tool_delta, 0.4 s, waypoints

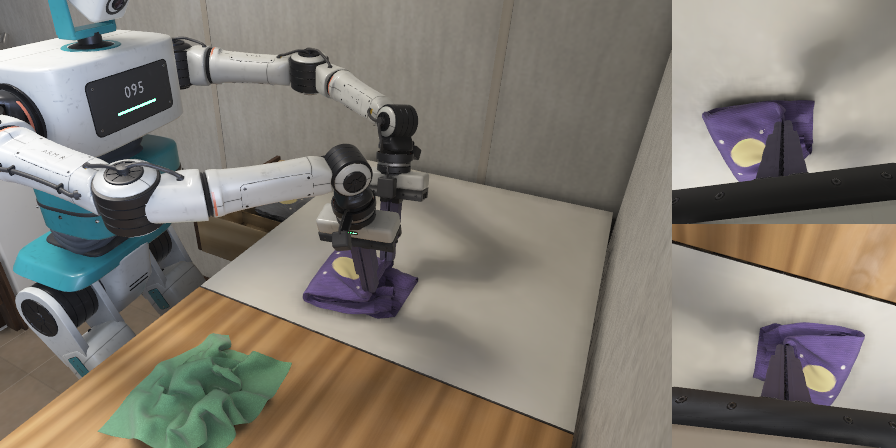R 59 555 727, 17 96 21, -91 7 40, 2. L 100 558 825, -4 96 -26, 91 -7 -41, 2. Base. Camera 1417, 0 51 86, 100 1 0

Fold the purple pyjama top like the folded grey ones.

R501492506502500499500 L502512508498500501498 B500500500
